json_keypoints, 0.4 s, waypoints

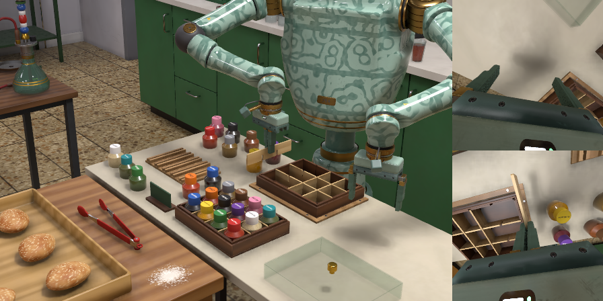R 304 -109 106, -1 0 -100, -37 -93 1, 3. L 484 276 119, 0 0 -100, 0 -100 0, 110. Base. Camera 1941 694 916, -79 -46 -41, -50 86 0
{"right": {"points": [305.9, -109.4, 225.7, 308.3, -98.9, 105.7, 300.0, -120.0, 105.8]}, "left": {"points": [484.2, 275.4, 239.3, 484.0, 210.5, 119.3, 484.0, 340.5, 119.4]}, "base": [0.0, 0.0, 0.000]}

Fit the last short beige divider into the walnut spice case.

{"right": {"points": [299.4, -29.1, 209.5, 302.3, -19.6, 89.5, 295.0, -38.2, 89.5]}, "left": {"points": [484.0, 275.6, 239.3, 484.0, 210.6, 119.3, 483.9, 340.6, 119.3]}, "base": [0.0, -0.1, 0.000]}
